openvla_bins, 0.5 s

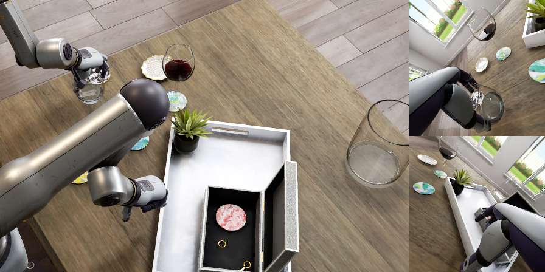R -149 178 1610, -10 59 80, 80 -43 42, 62, tips 17 -6 137, 28 109 138, 6 36 98, -11 31 88. L -340 -165 1864, -22 47 86, -68 56 -48, 76, tips 16 -5 138, 27 -98 138, 5 -97 138, -16 -94 134. Camera 1557, 10 -59 -80

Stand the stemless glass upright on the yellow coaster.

128 128 128 128 128 128 149 128 128 128 128 128 128 128 128 128 128 128 128 127 196 76 128 128 128 148 128 128 128 128 128 128 128 128 128 128 128 128
